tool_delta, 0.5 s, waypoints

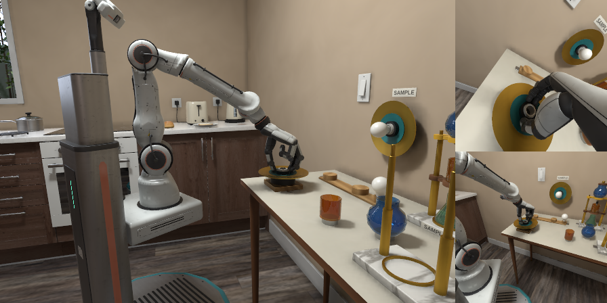R 215 287 1105, 1 100 1, 100 -1 0, 47, tips 24 34 176, 34 101 178, 9 103 177, -15 61 80, -31 59 73. Base. Camera 366, -1 19 98, 100 3 0

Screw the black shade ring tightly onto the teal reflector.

R497499503500498548485t498521495i498488498m499487496r500501500l501500500 B500500500
